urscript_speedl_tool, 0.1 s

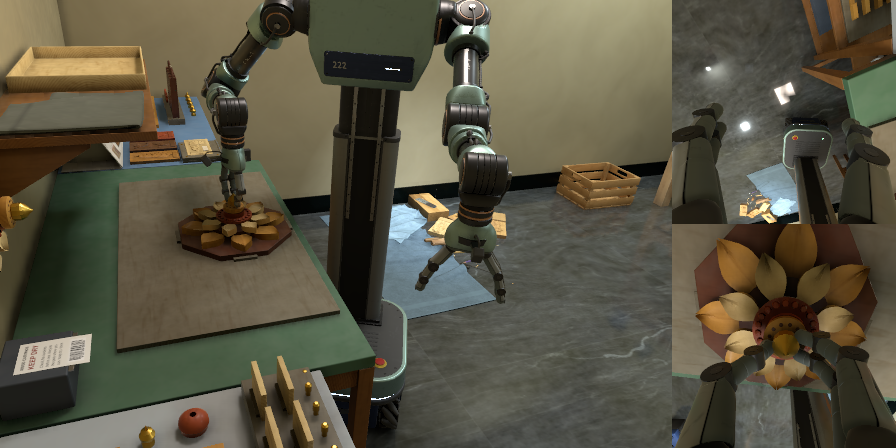R -238 606 1268, -1 100 0, -52 0 85, 20, tips 0 -19 146, 12 20 147, -12 17 146. L 266 559 824, 0 100 0, -99 0 13, 126, tips 0 75 145, 12 -74 147, -12 -74 147. Base. Camera 720, 2 47 88, 100 -5 0

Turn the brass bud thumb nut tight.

speedl(in_tool([-0.003, -0.002, 0.002, 0.00, -0.01, -1.42]), a=5) # right
rq_move(208) # right
set_thumb([0.000, -0.010, 0.003]) # right
set_index([0.000, 0.019, -0.003]) # right
set_middle([0.000, 0.013, 0.002]) # right
speedl(in_tool([0.000, 0.000, 0.000, 0.00, 0.00, 0.00]), a=5) # left
rq_move(0) # left
set_thumb([0.000, 0.000, 0.000]) # left
set_index([0.000, 0.000, 0.000]) # left
set_middle([0.000, 0.000, 0.000]) # left
set_base([0.000, 0.000, 0.00])
